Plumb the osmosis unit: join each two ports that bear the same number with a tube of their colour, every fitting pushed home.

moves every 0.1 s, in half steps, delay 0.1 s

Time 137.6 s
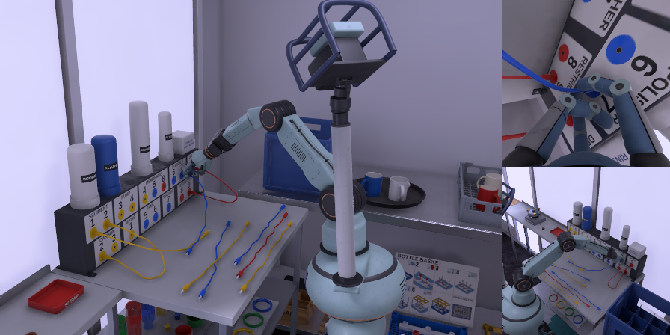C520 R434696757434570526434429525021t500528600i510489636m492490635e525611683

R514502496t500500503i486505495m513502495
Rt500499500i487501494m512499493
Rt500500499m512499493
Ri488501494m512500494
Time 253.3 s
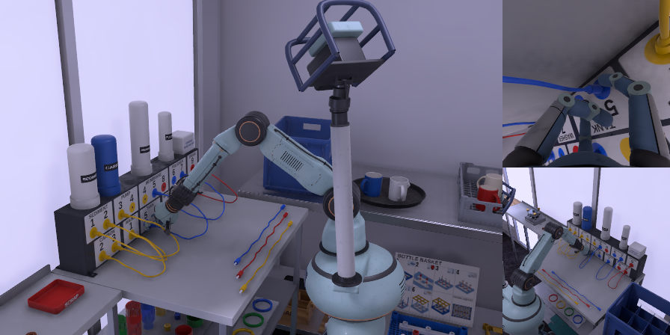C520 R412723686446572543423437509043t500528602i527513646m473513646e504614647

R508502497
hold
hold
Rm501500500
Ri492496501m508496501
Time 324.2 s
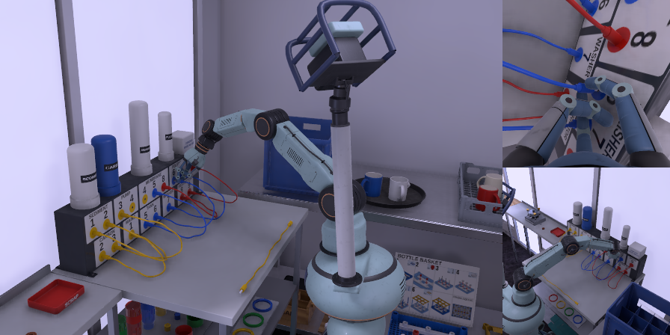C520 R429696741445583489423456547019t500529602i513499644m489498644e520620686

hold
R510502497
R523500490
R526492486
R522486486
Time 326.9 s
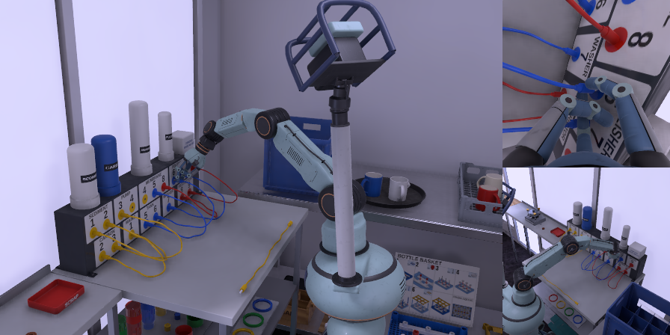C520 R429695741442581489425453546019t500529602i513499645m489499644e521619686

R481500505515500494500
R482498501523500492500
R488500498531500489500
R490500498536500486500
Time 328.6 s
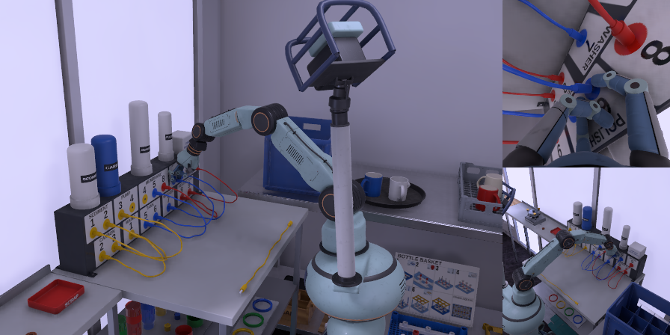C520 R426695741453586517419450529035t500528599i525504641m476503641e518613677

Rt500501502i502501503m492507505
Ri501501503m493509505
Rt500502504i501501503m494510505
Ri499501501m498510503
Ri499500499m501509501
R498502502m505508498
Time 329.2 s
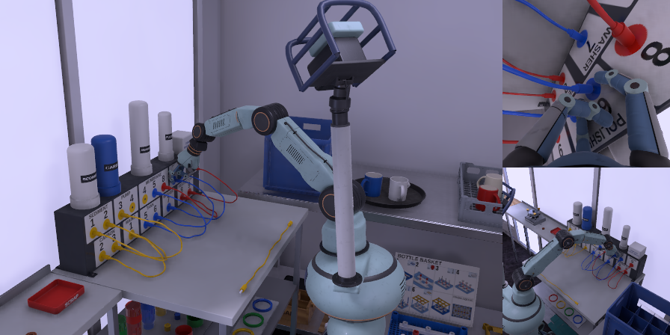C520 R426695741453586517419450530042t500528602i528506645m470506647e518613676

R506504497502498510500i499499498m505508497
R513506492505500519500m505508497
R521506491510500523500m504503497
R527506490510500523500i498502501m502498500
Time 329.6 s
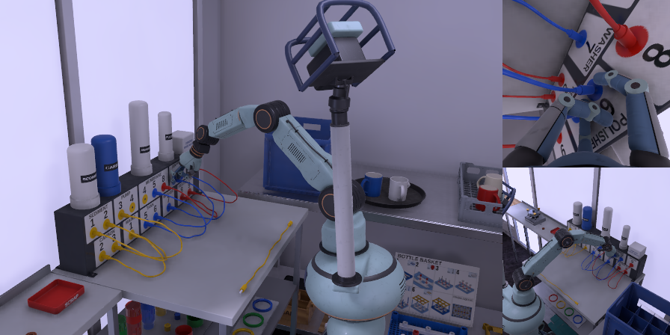C520 R427696740447582519423443529039t500528603i526505643m476512644e521609675

R525506492508502523500i497505503m501497503
R519506495507502517500i496506503m502499503
R512504498503502510500m501500503
R504500499i498503501
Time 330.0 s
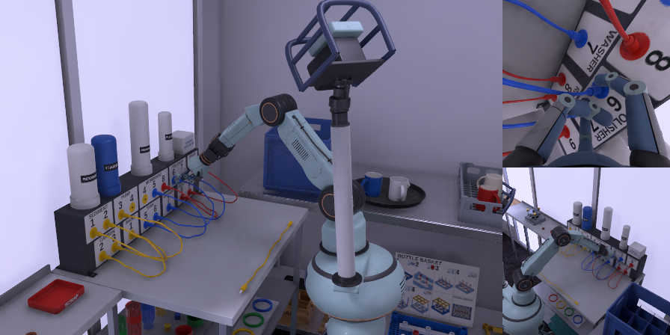C520 R432697739435572525433430526037t500528603i524509646m477511645e525603673

Rm501501501
hold
Ri491496500m509496500
Ri486492495m514492495
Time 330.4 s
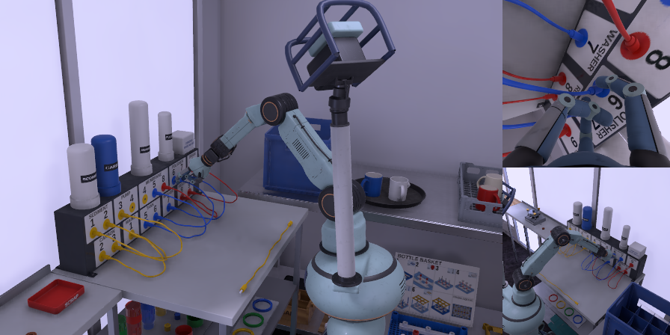C520 R433697739434570526434429526036t500528603i522512646m478512646e526603673

Ri484491492m516491492
Ri484491491m516491491
Ri485492490m515492490
Ri484494490m515493490
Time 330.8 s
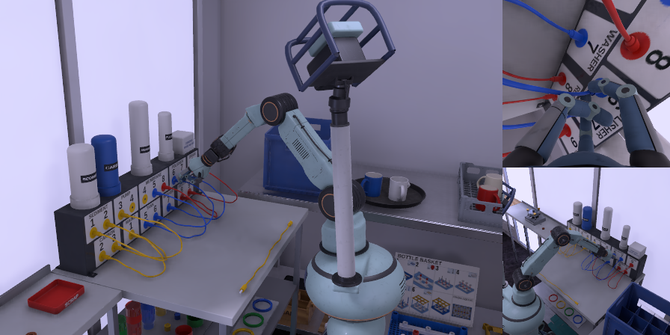C520 R433697739434570526434429526017t500528603i510504642m490504642e526603673

Ri484496490m516495490
Rt500500499
Rt500500497
hold
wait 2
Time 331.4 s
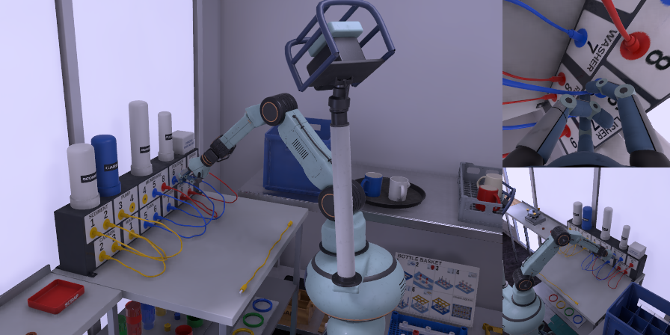C520 R432697739434570526434429526015t500528600i509502641m491503642e526603673

R496498503
R490496503
R483496507
R477496508
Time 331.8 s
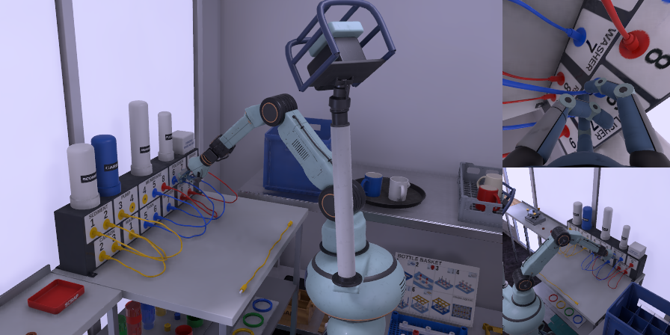C520 R431697739434571526434429526015t500528600i510499640m491499640e525604673

R473498510t500500503
R467500511t500499500i485506495m515505495
R463500512i487505496m516505494
R465498511
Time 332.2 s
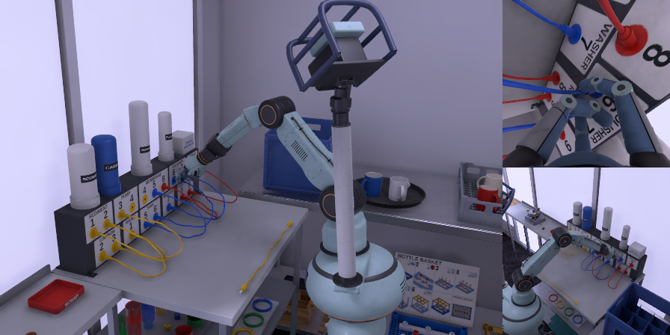C520 R428696741434571525434429526020t500528601i510491636m491491636e523606674

R469500511502500502500m510506498
Rt500501500i486511499
hold
hold
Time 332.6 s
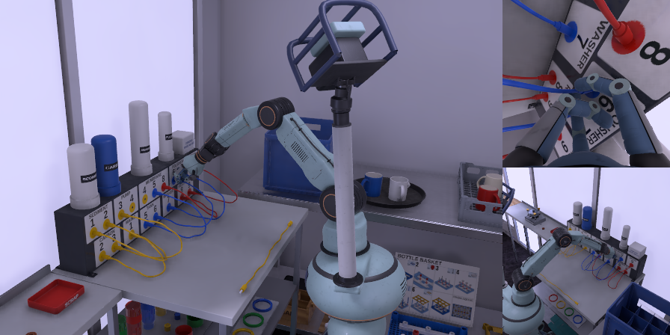C520 R426696741434571526434429526026t500528600i510485633m491485633e522607675

R490504503
R504506499
R514506496
R517506495
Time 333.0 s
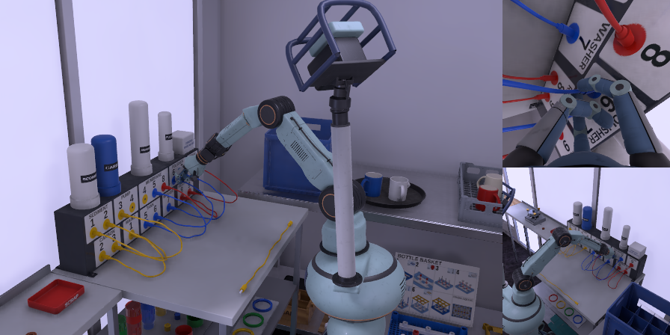C520 R428696740434570526434429525020t500528600i510491637m491491637e523606674

R512504496i487504495m512501495
Rt500499500m513497492
Ri488500494m512498493
Ri488501495m512500494
Rt500500501i506504502m493504502
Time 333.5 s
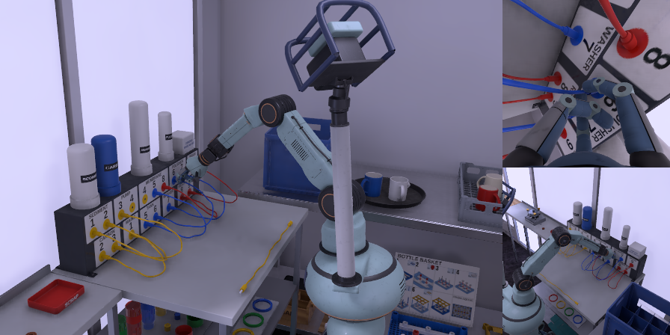C520 R430697740434570526434429525015t500528600i509497639m491497640e524604673

Ri507504499m492504499
Rt500501502i508503499m492503499
Ri508504499m491504500
Ri506507505m495507505
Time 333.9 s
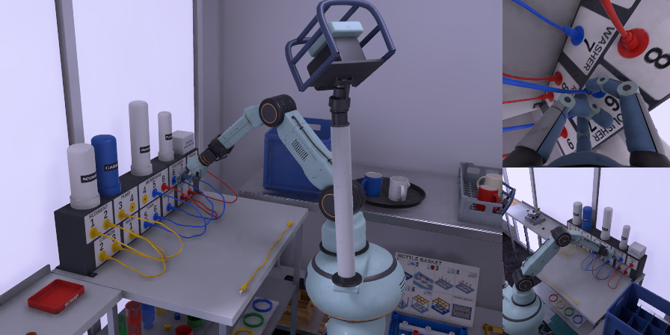C520 R430697740434570526434429525022t500528601i515500639m485500639e524604673

Rt500500498i500506504m501506504
Ri496504503m504505503
Ri496503503m503503503
Ri498502503m501502503
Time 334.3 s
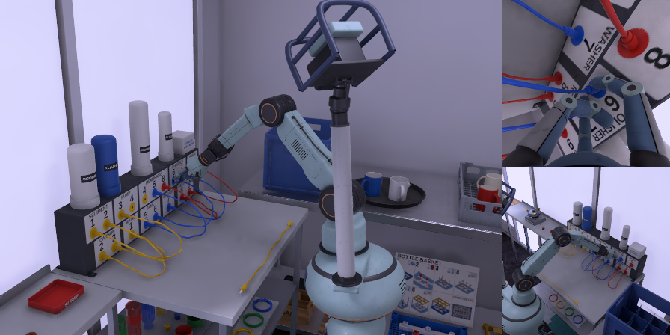C520 R430697740434570526434429525028t500528600i518507643m482507643e524604673

Ri500502503
Rt500500501
Rt500500502
Rt500500502
R504496499
R517474489500498500500t500500501
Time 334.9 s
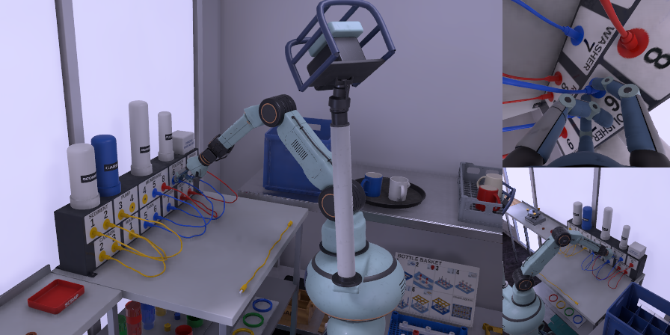C520 R430697740434570526434429525028t500528602i517509646m483509646e524604673

R530452473500492498500
R545458440497480496500
R555478411497470494500
R555500394497464492500
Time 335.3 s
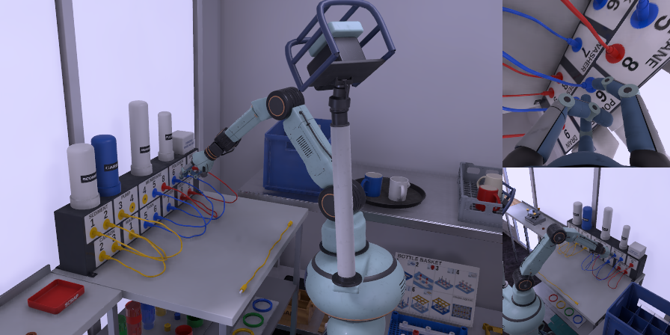C520 R438689730433571519431430519028t500528602i517509646m483509646e531597669

R552516389497462492500
R551526387497462492500
R552528389497462492500
R553528387497462492500
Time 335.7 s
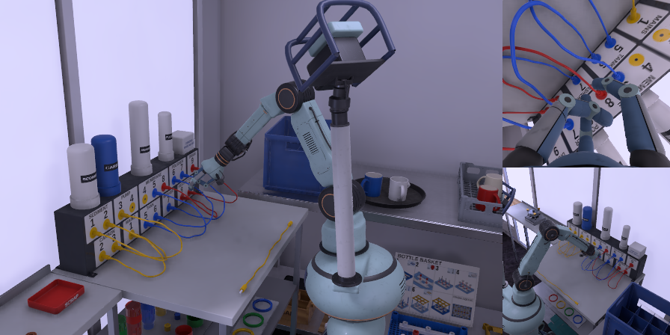C520 R449692705434575499425434500028t500528602i517509646m483509646e538589661

R551526387499462492500
R551526387499462492500
R551528387499462492500
R551528387501462492500
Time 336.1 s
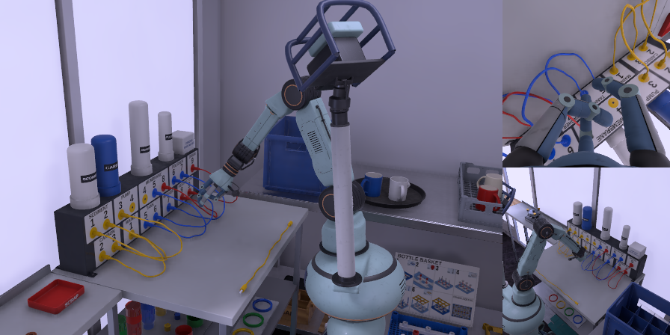C520 R460698680441578482424438479028t500528603i517509646m483509646e542585654

R551528385501460492500
R551526387501462492500
R550526389501462492500
R550526389501462492500
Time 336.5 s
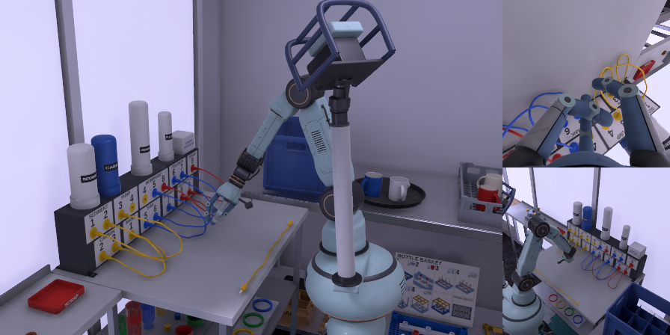C520 R471704655452582468430442458028t500528602i517509646m483509646e545582648

R551528387503462493500
R549526387503462493500
R551526387503462493500
R550526389503462493500
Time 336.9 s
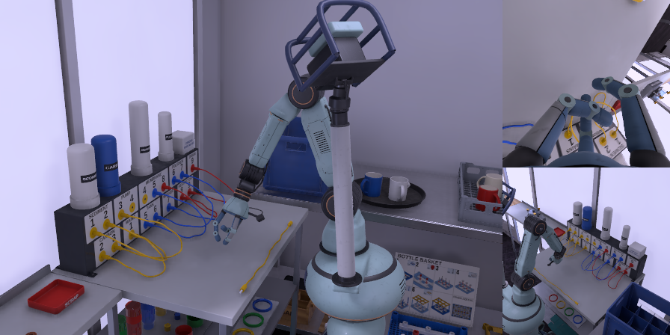C520 R483710630467585459442447438028t500528603i517509646m483509646e545581643

R550526389503462495500
R548524391503464495500
R545522398503468495500
R538520415504474497500
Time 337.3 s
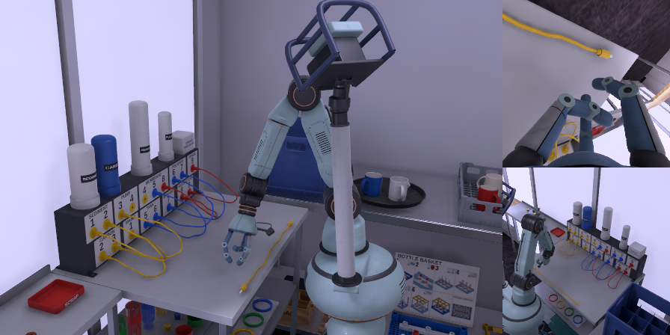C520 R494715605482587455460452422028t500528602i517509646m483509646e543582636

R529516437502482498500
R517508465500490498500
R504502489
hold
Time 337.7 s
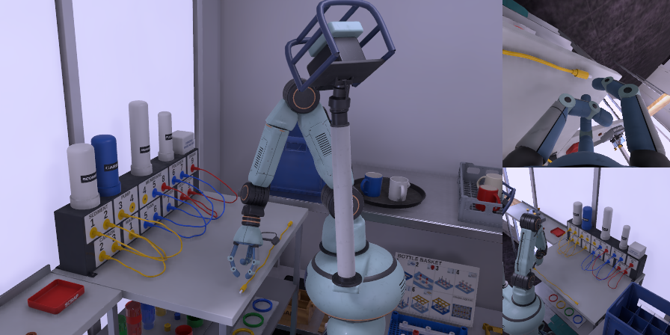C520 R499718594489588455468453417028t500528603i517509646m483509646e540583631

hold
hold
R500516498500498500500
R502534498500496500500
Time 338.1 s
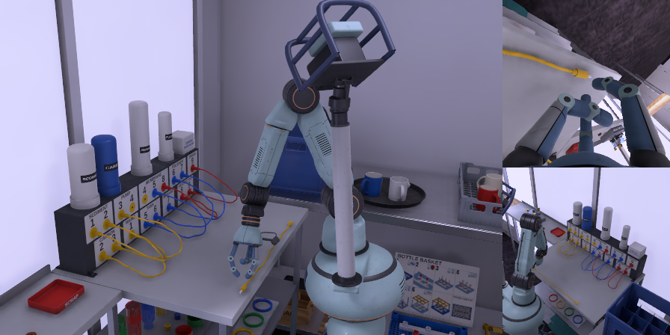C520 R499718594489588454468453418028t500528602i517509646m483509646e540583631

R502540498500496500500
R502536500
R500528500500498500500
R500520500
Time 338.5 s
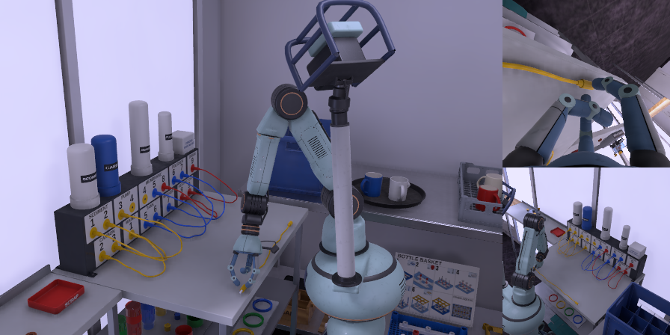C520 R499726594490588454470453417028t500528602i517509646m483509646e531587630

R500512500
hold
hold
hold
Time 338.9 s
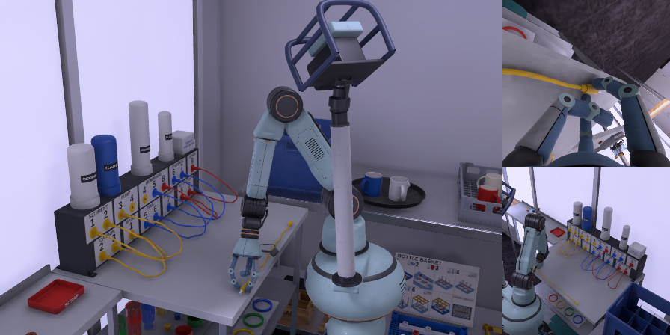C520 R499729594490588454471453417028t500528603i517509646m483509646e528589629

hold
Ri483491493m517491493
hold
Ri483491493m517491493
Ri481492490m519493490
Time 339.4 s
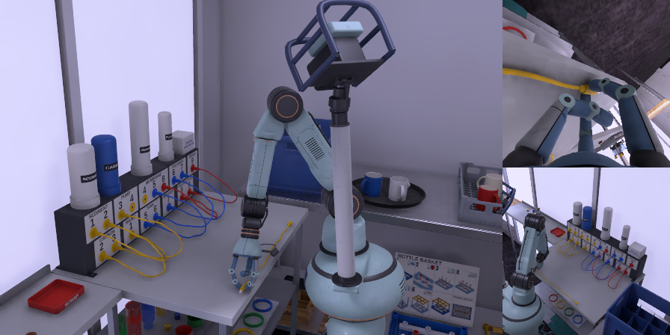C520 R499728594490588454471453417020t500528602i512505645m488505645e528589629

hold
Rm519495490
Ri481495490m519496490
Rt500500499
